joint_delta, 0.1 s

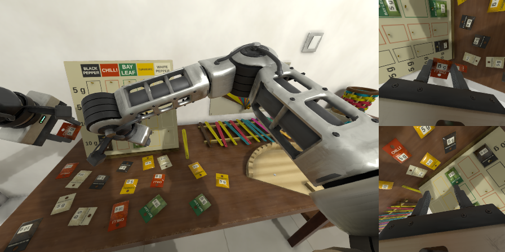R joints 111 11 -104 101 -111 86 -50, 499 -17 159, 62 -17 -77, 54 80 26, 57. L joints 119 46 -110 106 -100 59 -58, 549 160 211, 62 -16 -77, -62 50 -60, 45. Torso joints 326. Base. Camera 122 -37 421, 77 -35 -53, -41 -91 0

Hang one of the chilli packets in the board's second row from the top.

R454534541539587510595500 L485463488496387441409497 B500500500
